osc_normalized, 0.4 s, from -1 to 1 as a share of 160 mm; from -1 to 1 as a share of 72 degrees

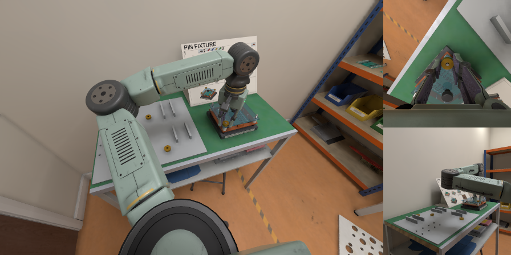R 600 -230 92, 0 -1 -100, 67 75 -1, 25. Base. Camera 233 -15 503, 66 -13 -74, -19 -98 0

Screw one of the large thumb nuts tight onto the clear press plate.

[-0.005, 0.002, 0.000, 0.006, 0.001, -0.004, 0.40, 0.000, 0.000, 0.000]
